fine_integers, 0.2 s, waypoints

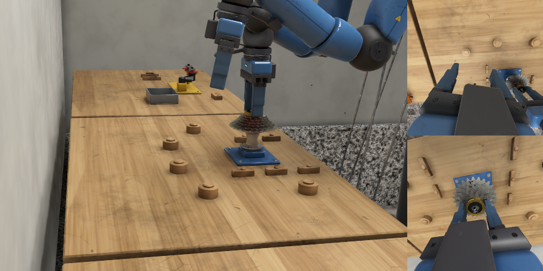R 416 14 126, 0 0 -100, -1 100 0, 44. L 557 201 234, 18 -1 -98, -26 -97 -4, 75. Base. Camera 835 1271 430, -22 -94 -27, -97 22 3
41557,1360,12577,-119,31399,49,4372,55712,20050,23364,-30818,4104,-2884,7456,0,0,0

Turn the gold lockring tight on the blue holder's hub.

41554,1338,12572,10545,29565,41,3057,55694,20032,23409,-30803,4102,-3011,7456,2,2,2
